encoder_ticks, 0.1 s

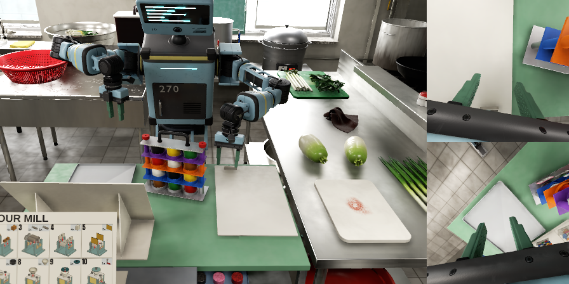R joints 140 47 -112 106 -69 87 86, 455 -240 1118, 0 -1 -100, 52 86 -1, 42. L joints 101 39 -88 91 80 -81 37, 558 208 961, 15 -5 -99, -26 -96 1, 62. Torso joints 471. Base. Camera 1811 77 1733, -88 5 -47, 4 100 3
3640,2578,779,3258,1265,3039,3029,42,3203,2495,1046,3083,2958,1131,2468,62,471,0,0,2048

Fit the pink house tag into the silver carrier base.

3640,2578,779,3258,1265,3039,3029,42,3204,2498,1048,3071,2964,1124,2452,62,471,0,0,2048
